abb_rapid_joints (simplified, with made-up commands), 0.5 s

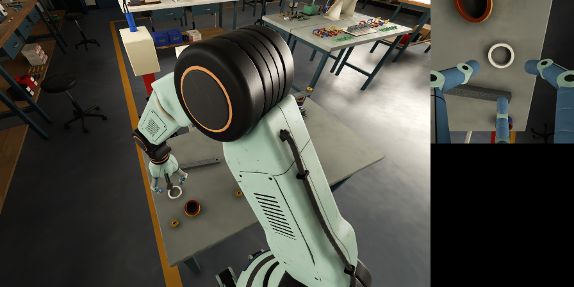R joints -25 26 108 -5 39 -31, 415 197 104, -1 0 -100, 51 86 -1, 67, tips 0 -41 146, 36 21 146, -36 21 146. Torso joints 282. Base. Camera 42 178 709, 59 -27 -76, -42 -91 0
MoveAbsJ [-24.6,26.4,108.0,-4.9,39.4,-31.3], v10, fine, tool0;
g_MoveTo 67.3;
Set_thumb [0.0,-41.4,146.1];
Set_index [36.1,21.0,146.3];
Set_middle [-36.0,21.0,146.2];
Set_torso [282.0];
Set_base [0.0,0.0,0.0];

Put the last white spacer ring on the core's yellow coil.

MoveAbsJ [-23.6,34.8,108.8,-5.4,29.9,-31.6], v200, fine, tool0;
g_MoveTo 68.0;
Set_index [36.4,21.1,146.3];
Set_middle [-36.2,21.3,146.2];
